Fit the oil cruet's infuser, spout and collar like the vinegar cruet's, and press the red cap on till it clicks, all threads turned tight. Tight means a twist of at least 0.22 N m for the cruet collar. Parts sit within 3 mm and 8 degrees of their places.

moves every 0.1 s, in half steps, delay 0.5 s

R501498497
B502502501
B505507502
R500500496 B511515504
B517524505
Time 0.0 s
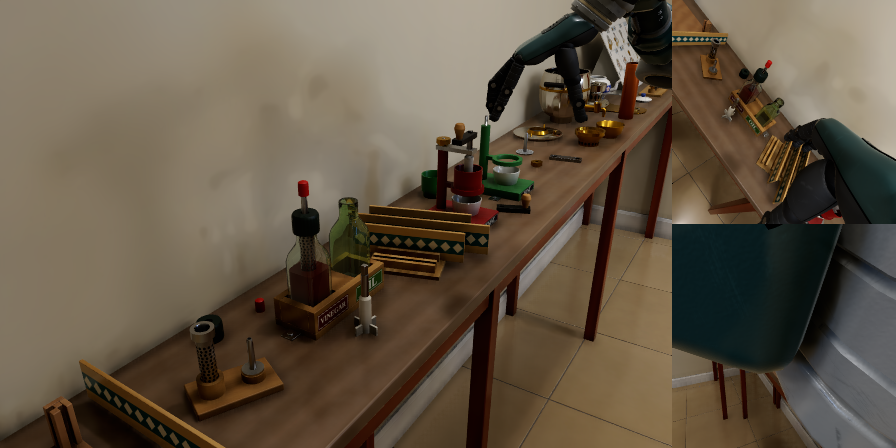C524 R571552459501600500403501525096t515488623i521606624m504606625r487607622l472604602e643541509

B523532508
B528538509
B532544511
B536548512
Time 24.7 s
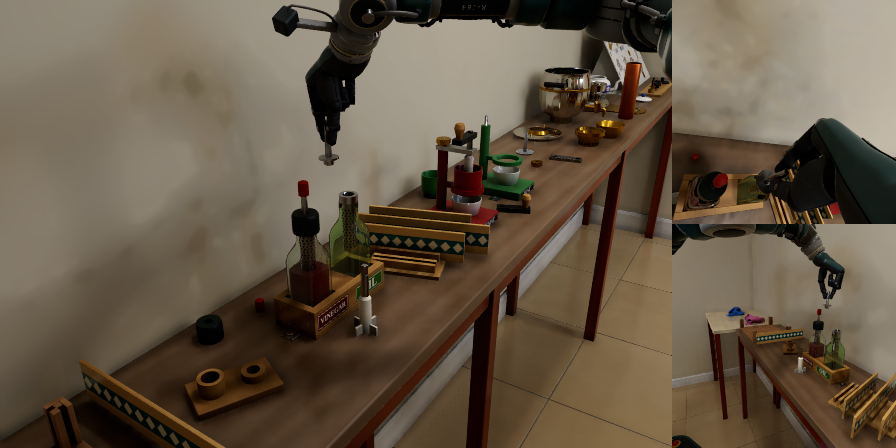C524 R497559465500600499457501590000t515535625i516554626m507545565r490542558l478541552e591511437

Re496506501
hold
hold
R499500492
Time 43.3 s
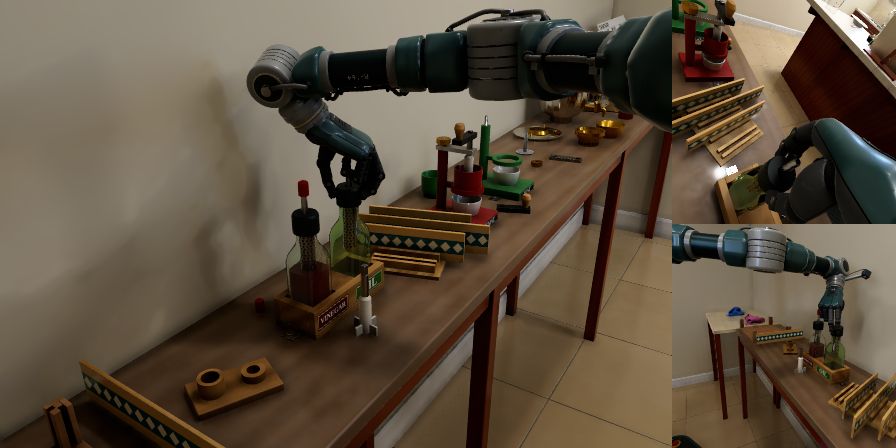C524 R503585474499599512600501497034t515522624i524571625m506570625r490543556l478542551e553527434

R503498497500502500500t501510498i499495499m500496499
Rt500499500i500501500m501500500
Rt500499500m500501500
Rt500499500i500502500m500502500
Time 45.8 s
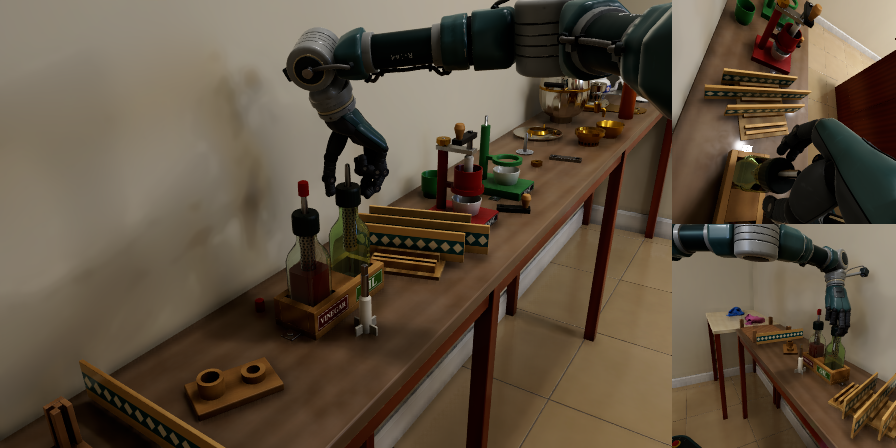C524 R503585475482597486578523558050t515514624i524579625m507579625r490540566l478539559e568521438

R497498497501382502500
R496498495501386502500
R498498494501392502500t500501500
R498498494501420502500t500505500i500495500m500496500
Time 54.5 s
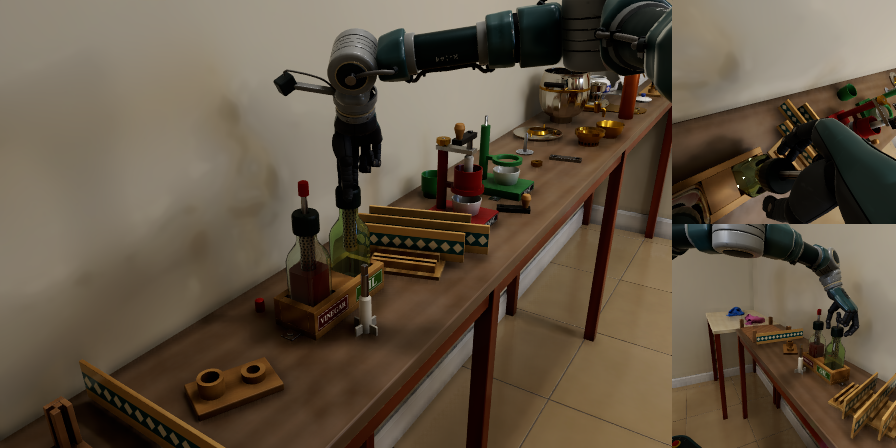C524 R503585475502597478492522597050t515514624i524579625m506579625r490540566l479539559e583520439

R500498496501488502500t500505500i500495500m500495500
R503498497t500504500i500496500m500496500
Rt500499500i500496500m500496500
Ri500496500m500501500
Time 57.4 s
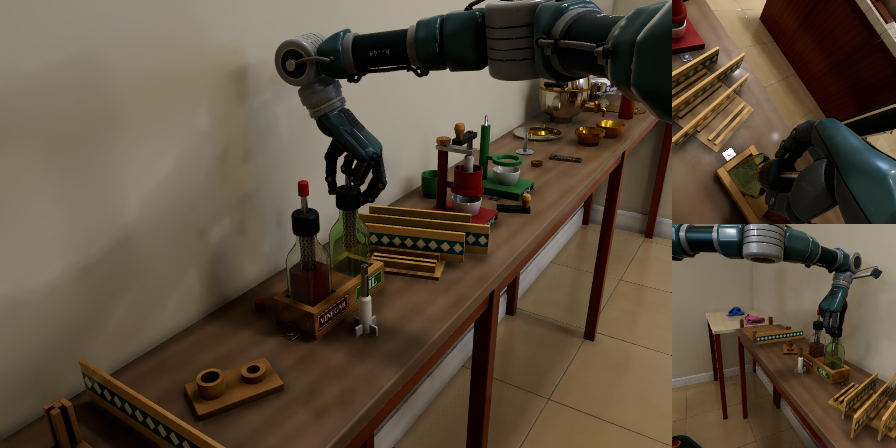C524 R503586474479598508592522467035t515521624i524571625m506572625r490543556l478542551e558521436

R497498497500620500500t503526493i498488497m499488496
R497498499500620500500t503527492m499487495
R498498501498620501500
R499500503500620500500
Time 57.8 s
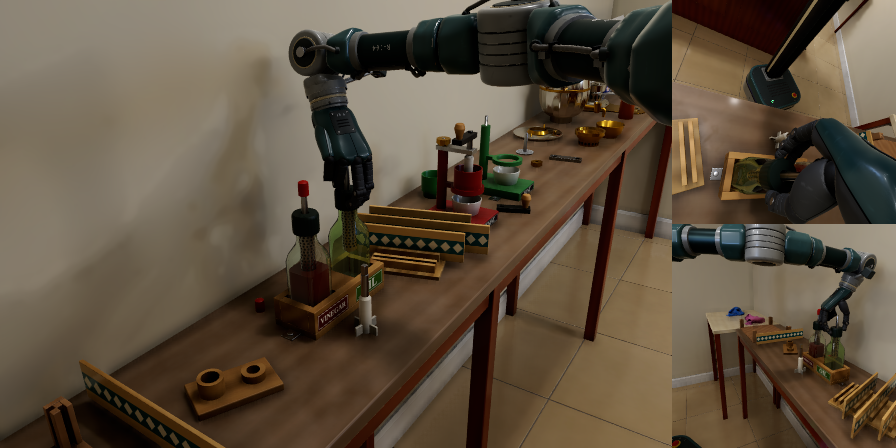C524 R503586474492597521536522409035t515521624i524570625m506572625r490543556l478542551e557523436

R501500502500620500500t503526493m500487496
R501500502500618500500t503525493m500488496
R501498502500614500500t503527493i498487497m500487496
R501498502500604500500t503522495i499490498m500489497
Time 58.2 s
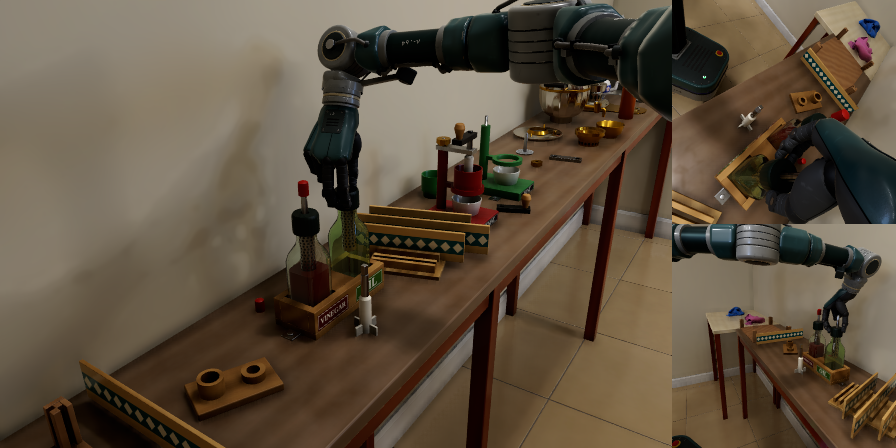C524 R503586474511597520456523413035t515521624i524570625m506572625r490543556l478542551e568523438

R501498502500568500500t503518496i499492498m500491498
R502498499500530500500
hold
hold
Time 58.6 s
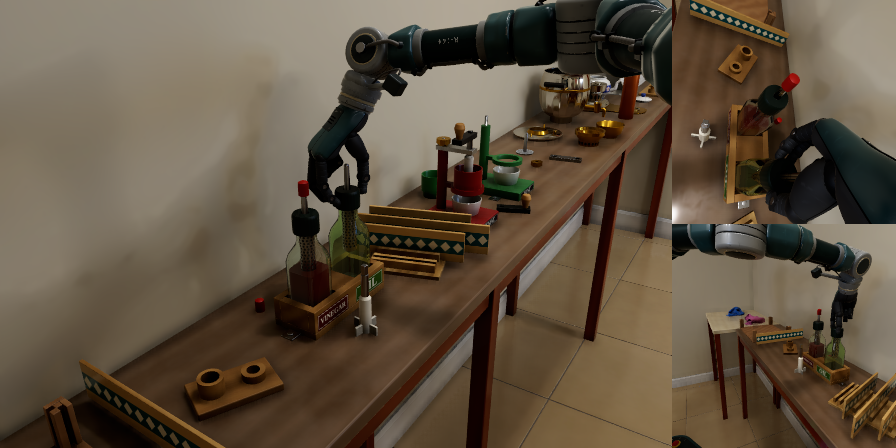C524 R503586474522597506406523475035t515521624i524570625m506572625r490543556l478542551e583520439

Rt501515497i499493499m500492498
Rt500506499i500497499m500497499
Rt500499500i500501500m500501500
Rt500499500
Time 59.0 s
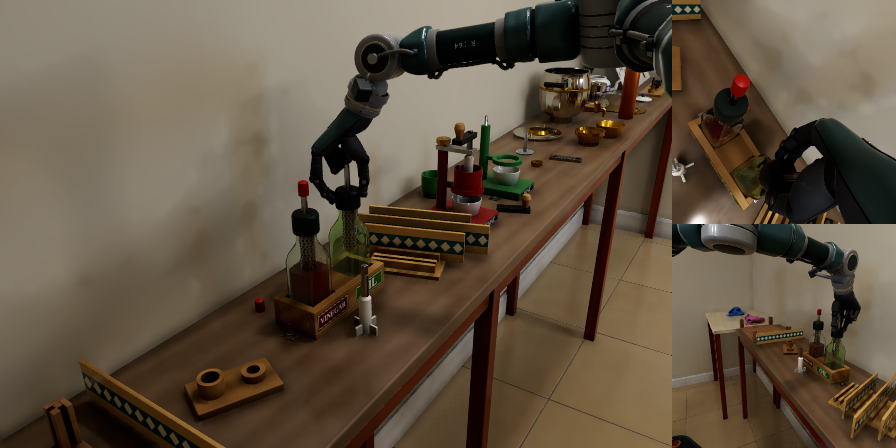C524 R502586474522597495405522523035t515521624i524571625m506572625r490543556l478542551e588519438

Rt500499500i500502500m500502500
Rt500499500i500503500m500503500
Rt500495500i500505500m500505500r500499501l500500501
Rt500494500i500505500m500505500r500498504l500498504
Rt500497500i500504500l500499503
Rr500498506l500499504
R501498497500496500500r500499504
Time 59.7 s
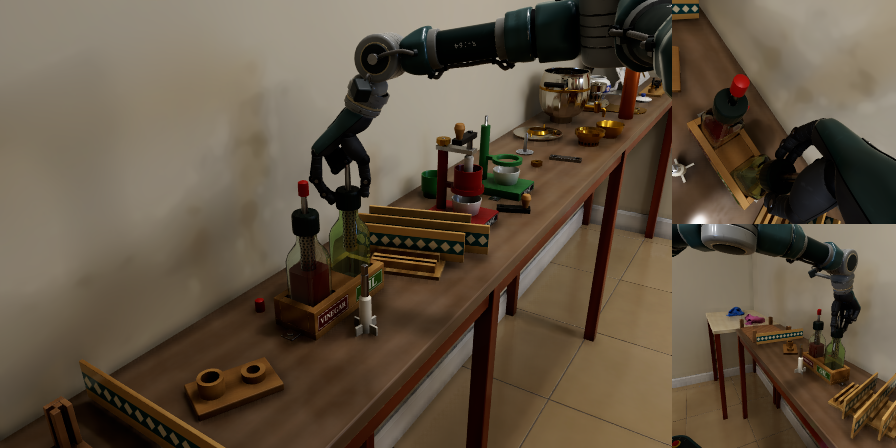C524 R502586474522597495405523523040t515518625i524573625m506574625r490543556l478542551e588519438

R502498495500464500500r500500504l501498504
R502498493500424500500r500500502
R501498491501398502500r500500502l501499503
R501498491501388502500r500500502
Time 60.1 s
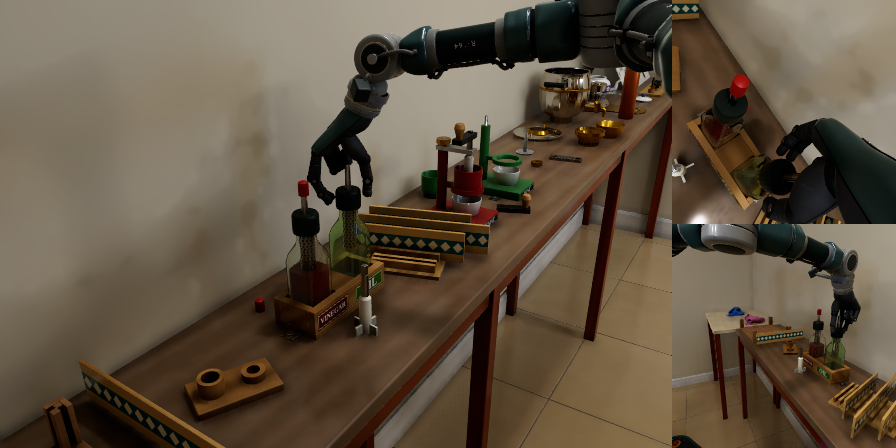C524 R502586474522597495405523523050t515513625i524578625m506579625r490541559l478541554e588519438

R503498492501384502500
R505498492501382502500e424510497
R508498493501380502500e419506495
R508496493503380501500
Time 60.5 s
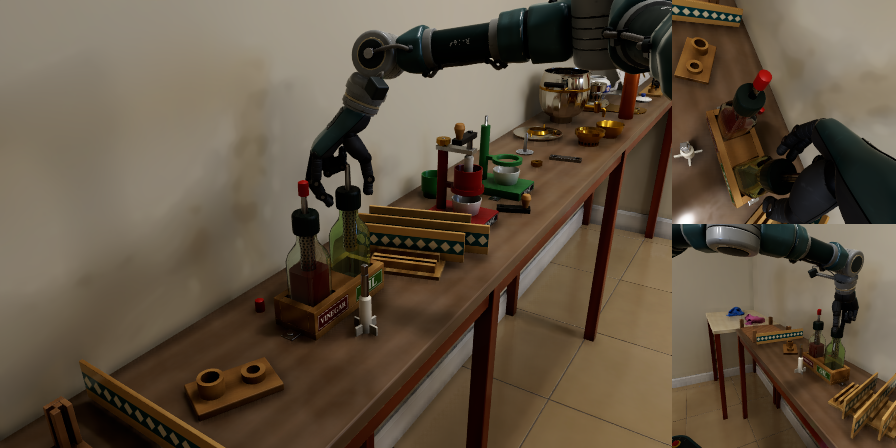C524 R503586474523597502403523490050t515514625i524579625m506579625r490540564l479539558e586519438

R507498495503380501500
R507498497502380499500
R508498499502380499500
R510498498502378499500
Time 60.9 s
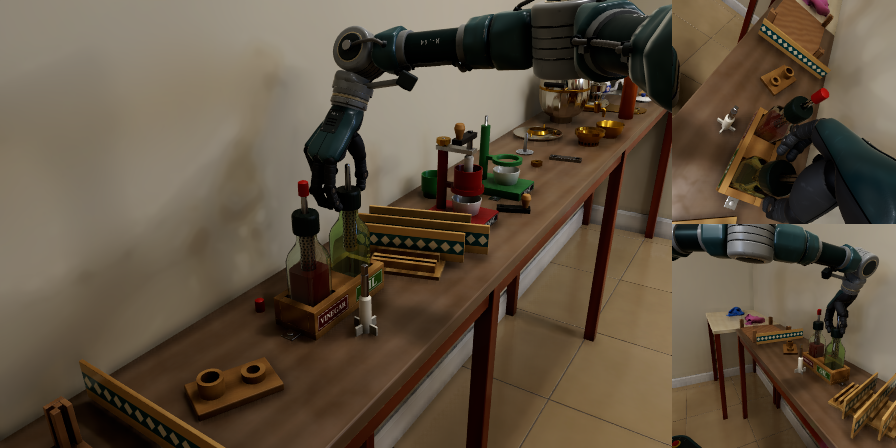C524 R503586474514598517440522423050t515514625i524579625m506579625r490541566l479539559e574522438

R511500500502378499500
R507500502503380501500
R505498502503382501500
R505498502502380499500
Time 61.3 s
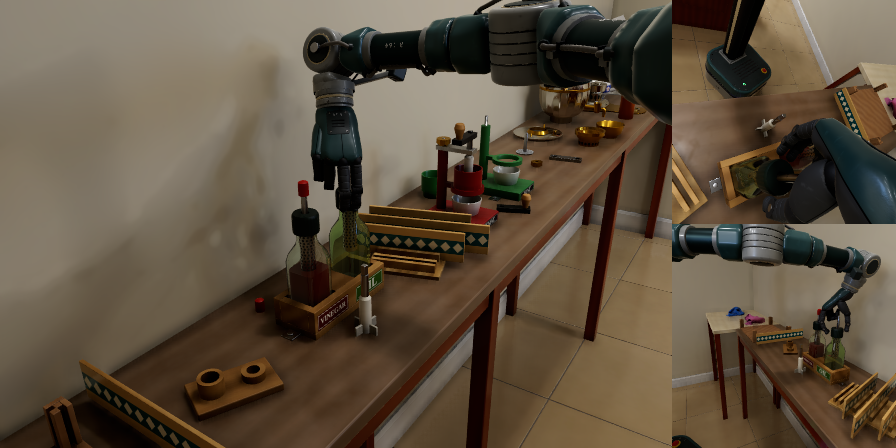C524 R503586474496598522518522404050t515514625i524579625m506579625r490541566l479539559e560523436

R504498505502380499500
R501498504502380499500
R501498504501380502500
R499498503501380502500
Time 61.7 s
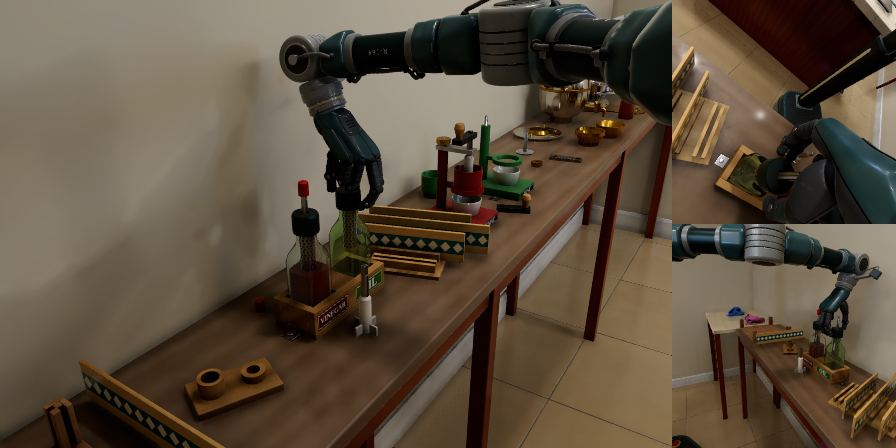C524 R503586474480597511584523451050t515514625i524579625m506579625r490541566l479539559e557523436

R499498503500380500500
R498500501502380499500
R498500501503382501500
R496498500501382502500
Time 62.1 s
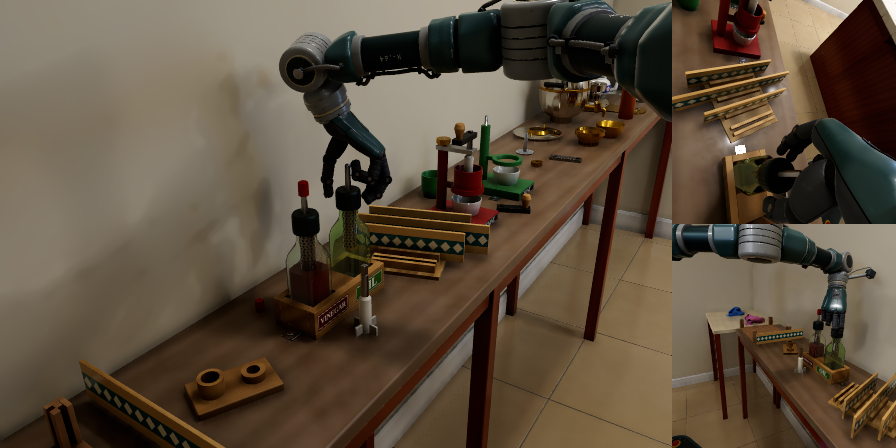C524 R504586474479598493593522531050t515514625i524579625m506579625r490541566l479539559e564521437

R495496498500380500500
R496498495500380500500
R496498495501382502500
R498498494501388502500
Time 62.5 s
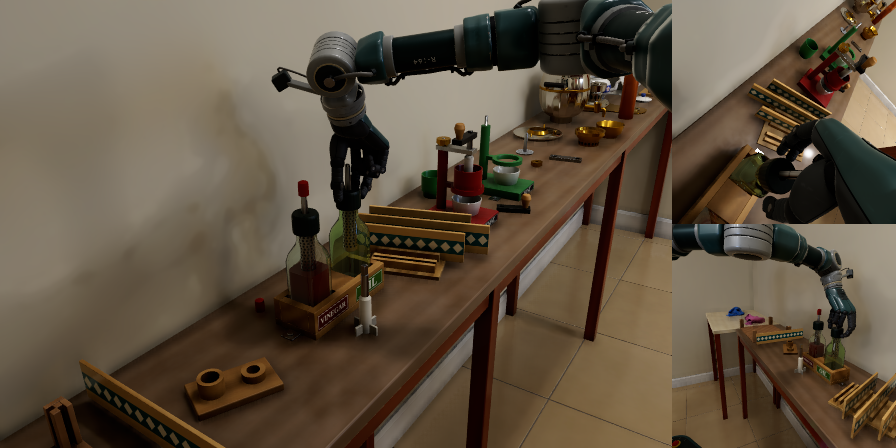C524 R503586475492597479538522590050t515514625i524579625m506579625r490541566l479539559e576521439

R499498496501406502500t500504500i499496500m500496500
R499498496501446502500t500505500i499495500m500495500
R501498497499480503500t500505500m500495500
Rt500505500i500496500m500495500
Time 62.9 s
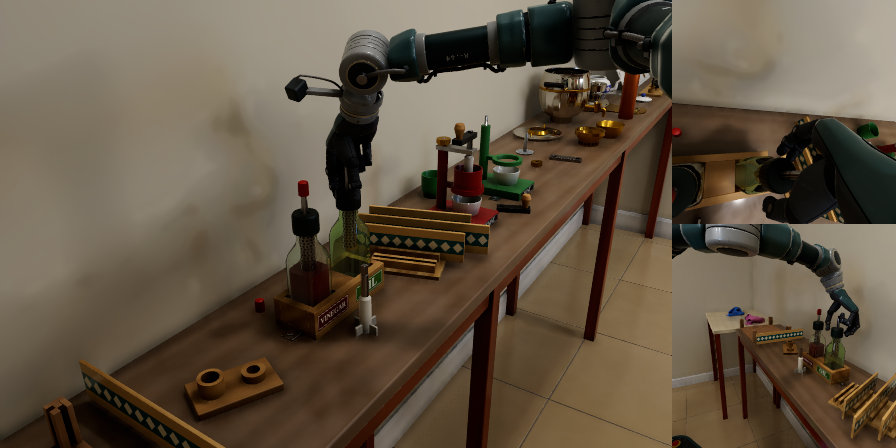C524 R503586474511597480459523588050t515514625i524579625m506579625r490541566l479539559e586520438

Rt500499500i500496500m500495500
Ri500496500m500495500
Rt500504499i500501500m500499499
Rt501519496i500496499m500495498r500500498l500501499
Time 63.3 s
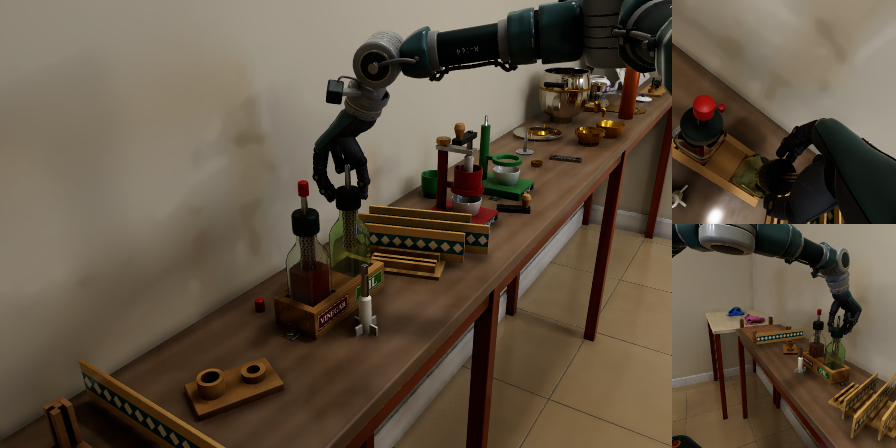C524 R502586475519597488419522555043t515517625i523575625m506575625r490541566l479539559e589519438

Rt503531492i499489498m499489496r500500497l501500497e498508501
Rt503534489i498484496m499484494l501500497
R501498497500512500500r500500497l501500497
R504498499499550498500t504533489i498482495m500482494r500500497
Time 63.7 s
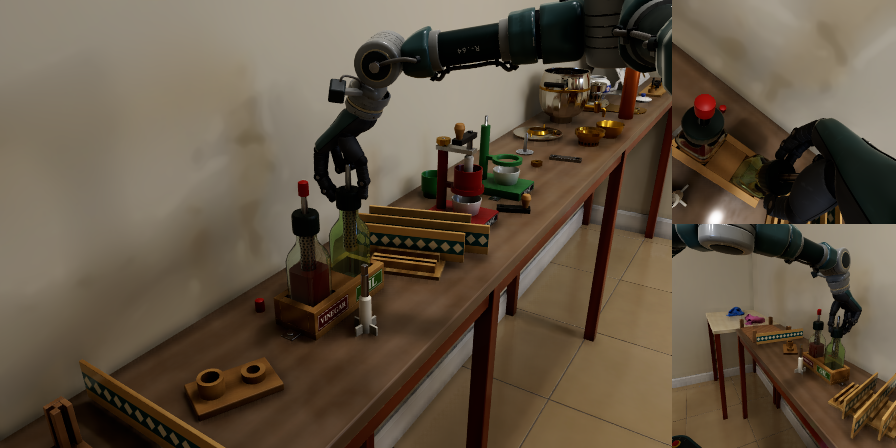C524 R502586475518598487419522554040t515516625i523571625m506571625r490541566l479539559e589519438

R506498500499588498500l500500498
R506500500499610498500r499500497l500500498
R506500500499616498500
R506498498499618498500i498483496r500501497l500501498e452502504
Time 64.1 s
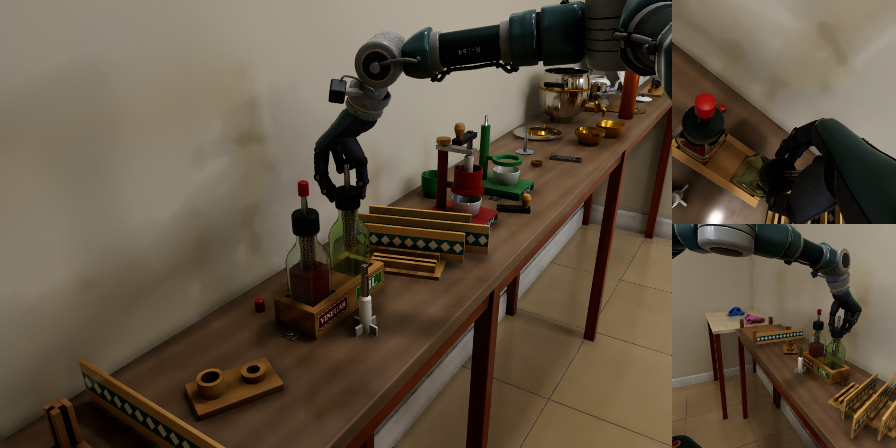C524 R503586475518598487419522555035t515522624i523572625m506572625r490540563l479539557e590520438

R507498497497620499500
R507498495498620501500
R506500493498620501500r499501499l500501499
R505500492497618499500
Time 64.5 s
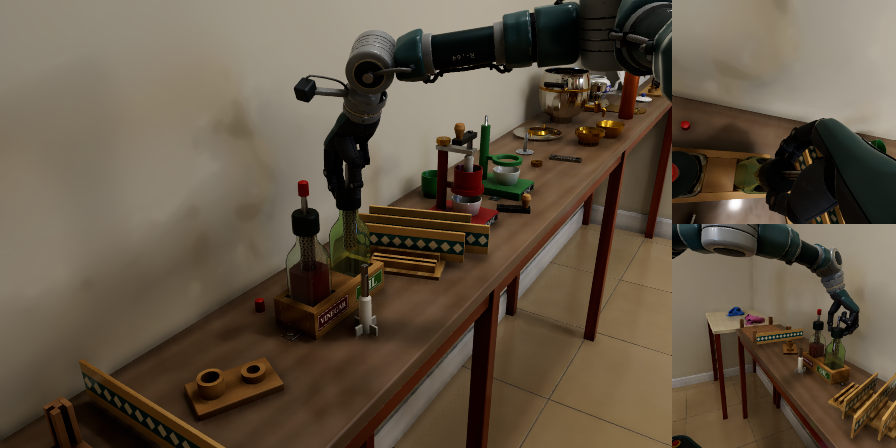C524 R503586475508598479465522591035t514521624i524571625m507572625r490540559l479539554e588520438

R505498490497618499500
R503498490498618501500r500501499l500501499
R503500490498618501500
R503500490498618501500e445488491
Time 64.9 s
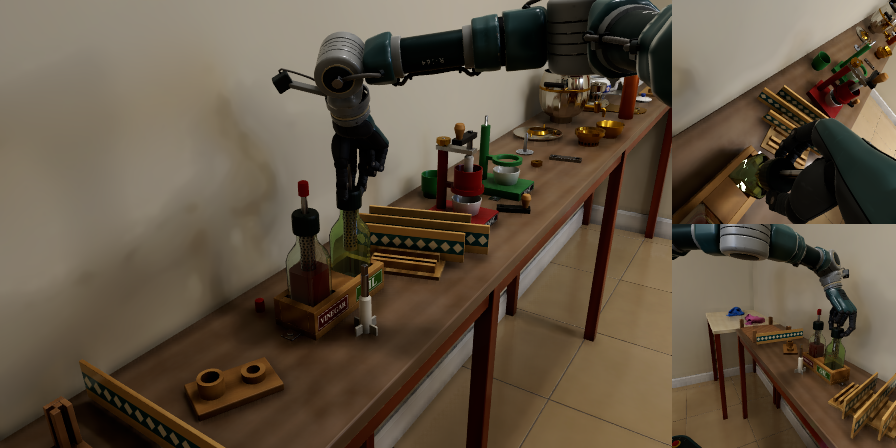C524 R503586475490598481544522587035t514521624i524571625m507572625r490541557l479540552e578521439

R500498489498618501500e453476490
R499498492499618503500
R497500493499618503500
R498500494498618501500
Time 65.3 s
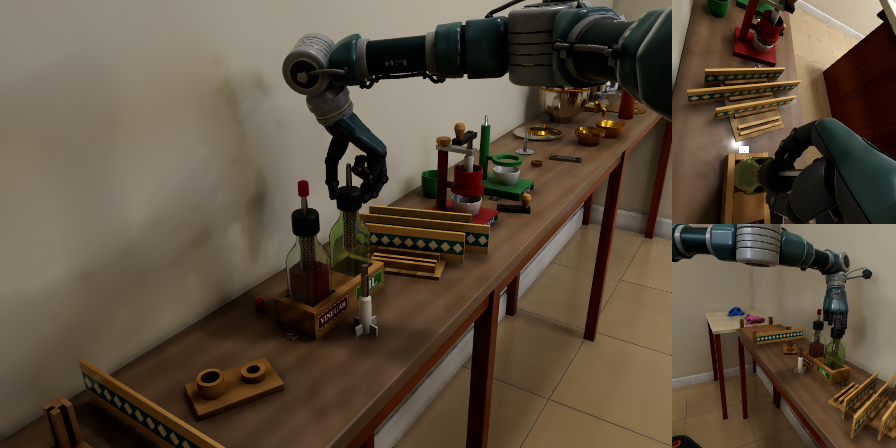C524 R504586475479598495594522526035t515521624i524571625m507572625r490542556l478542551e566524437

R498500494500618500500
R498500494500618500500
R499498496500618500500t505534488
R497500497500618500500
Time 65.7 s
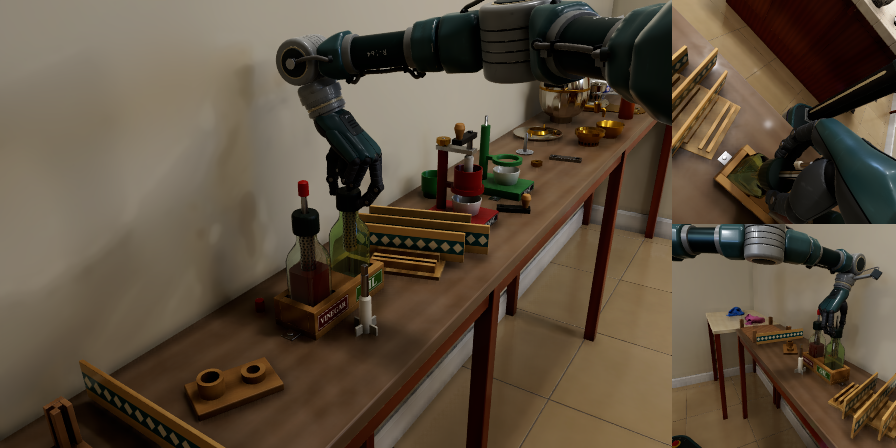C524 R503586474482598512582522447035t515521624i524571625m507571625r490543556l478542551e557522436

R497500499500618500500
R497500499500618500500
R500498500500610500500
R502498499500572500500
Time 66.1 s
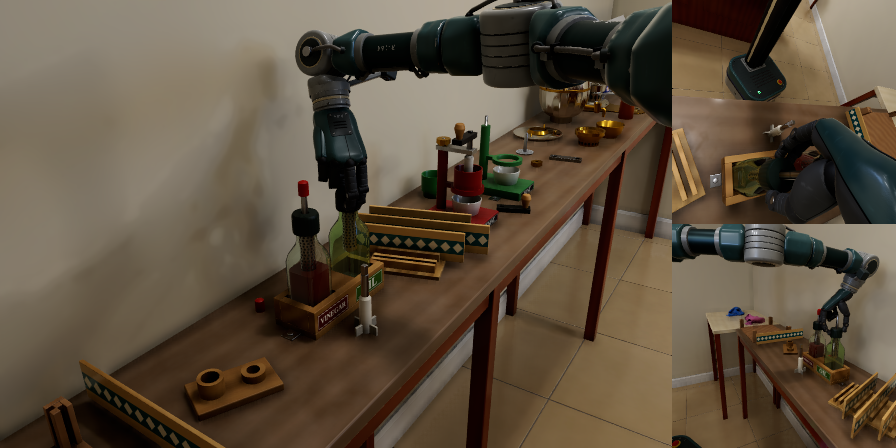C524 R503587474497598522516522404035t515521624i524571625m507571625r490543556l478542551e557523436

hold
Rt508533489i497483495m498482493
R501498497
hold
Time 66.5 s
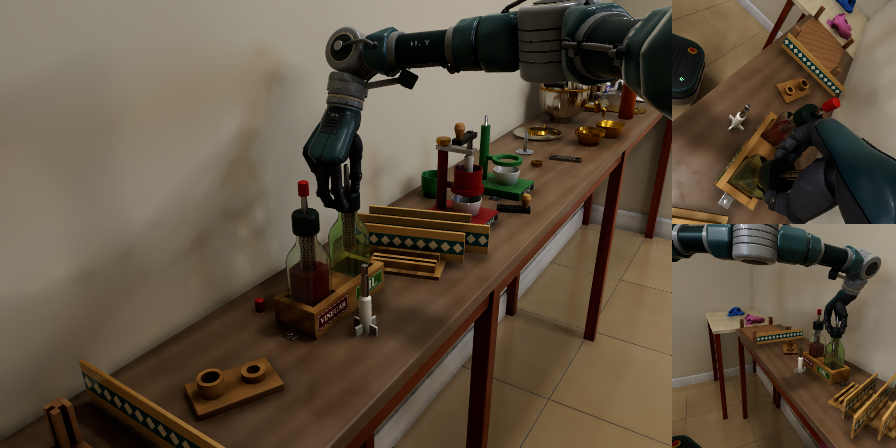C524 R502587474514598517440522423035t515522624i524571625m507571625r490543556l478542551e569523438

R501498497502508499500
R502498499502540499500t510533489
R501498502502570499500
R503498501500558500500
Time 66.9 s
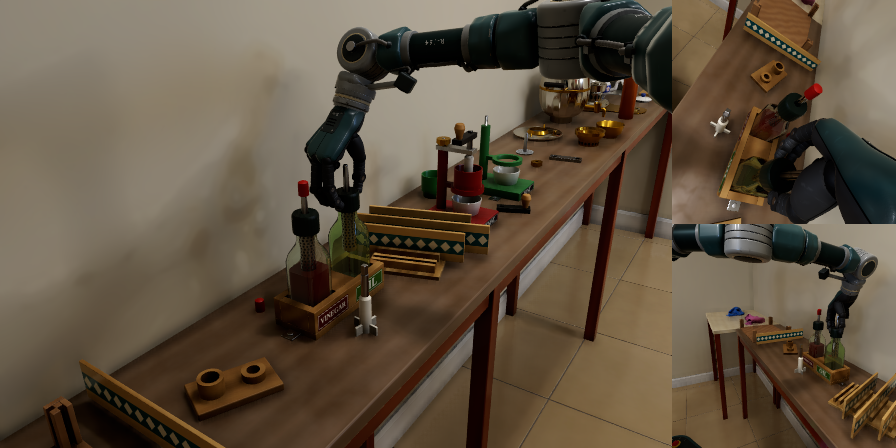C524 R502587474517598513425522437034t512522624i524571625m506572625r490543556l478542551e575522438

hold
R499498498t513533488m499481493
hold
R502498499502506499500
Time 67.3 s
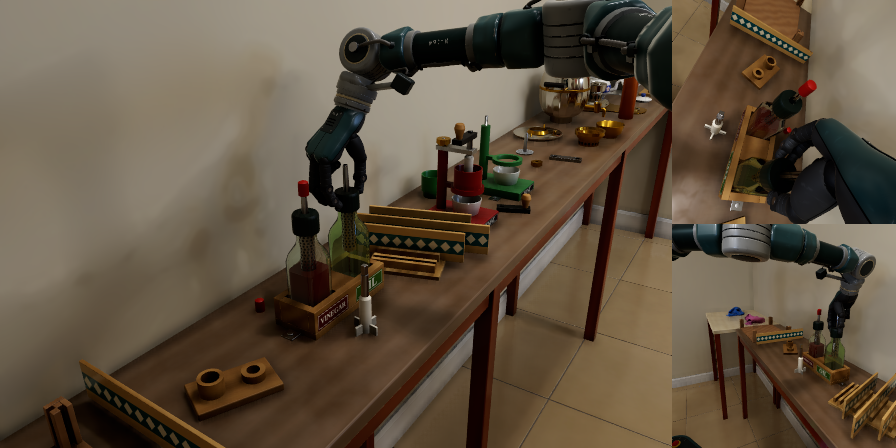C524 R502587474519598511416522451035t513522624i524571625m506572625r490543556l478542551e577521439

R502498499502516499500t514534488
R502498499502524499500
R502498499502520499500
Rt515534488
hold
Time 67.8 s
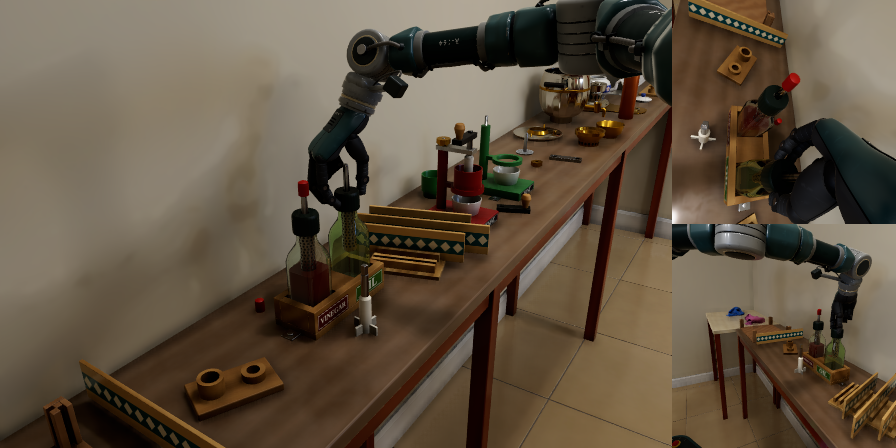C524 R502587474521598507409522466034t511521624i524569625m506572625r490543556l478542551e581521439

Rt516535488
Rt513527492i498489497m499486495
Rt505509499i499496499m500495499
Rt500499500i500501500m500501500
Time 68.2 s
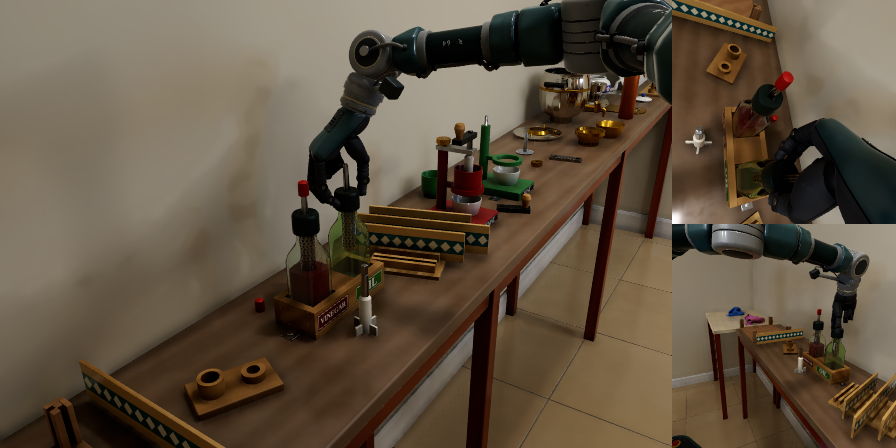C524 R502587474521598505405522476034t511522624i524569625m507572625r490543556l478542551e583520439

Rt500499500
Rt500499500i500502500m500502500
R501498497t500499500i500502500m500502500
Rt501494499i500506500m500505500r500499501l500499501
Rt502494500i499510500m499507500r500497503
Rt503496500i499507500m499504500r500498506l501498505
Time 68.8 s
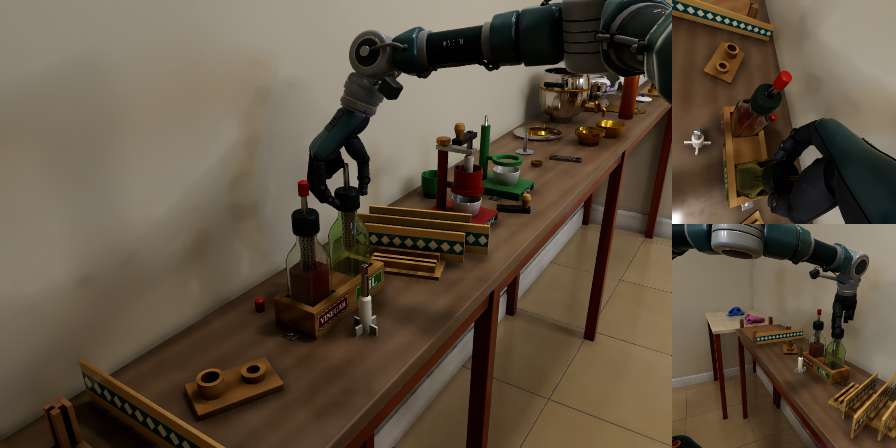C524 R502587474521598505405522477037t511519624i524570625m507573625r490543556l478542551e583520439

Rt503499500m499500500l501499503
R501496497t502501500m500499500r500500503l501499506
R503484497r500500502
R503468497r500500502l500499504
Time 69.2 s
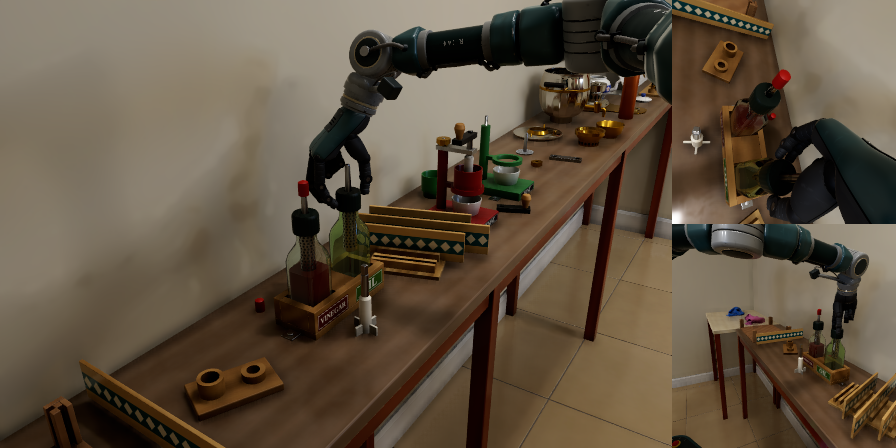C524 R502587474522598505405522478046t511516624i524574625m507578625r490542557l478541551e583520439

R504438494500496500500r500500502
R506414489500488500500t500503500i500498500m500497500r500500503
R512414476501466502500t500508500i500492500m500492500
R516430464501442504500t500502500i500499500m500499500
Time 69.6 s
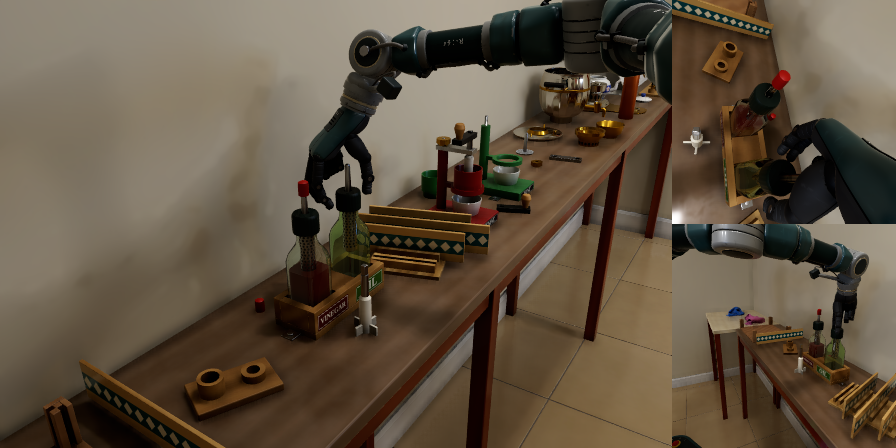C524 R502586474522597505405522478051t515514624i523580625m506580625r490540562l479540557e583520439

R515456460500426504500t501506500i500498500m500498499r500501498l501501498
R513476463500420504500t500502500i500497500m500496500r500501500l501500500
R510488466500420504500t500503500m500495500
R509492469499422503500t500503500i500496500m500496500r500500501l500500501
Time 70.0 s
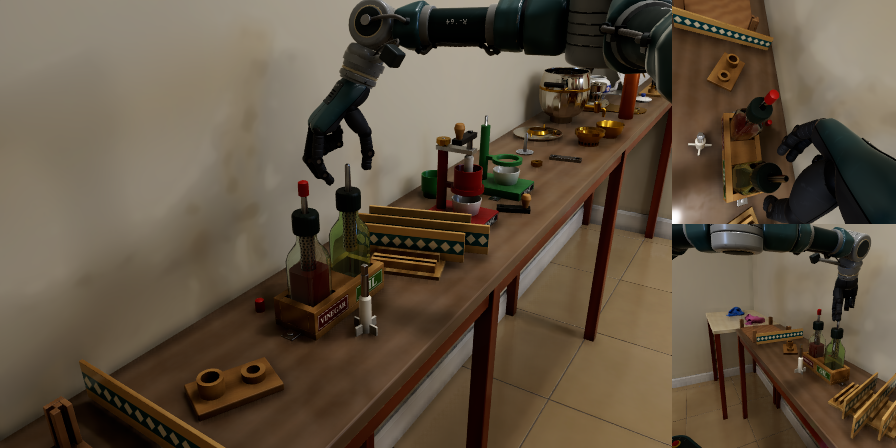C524 R503573473521598506407522472048t515516624i523578625m506578625r490540565l478539560e584519438

R506494472497422503500t500501500i500501500m500499500
R505494474497420503500t500505499i500498500m500498499r500500499l500500499e460500501
R503494475497420503500t500499500i500501500m500501500r500499500l501500500
R501496476496422501500t500503500i500498500m500499500l500500499
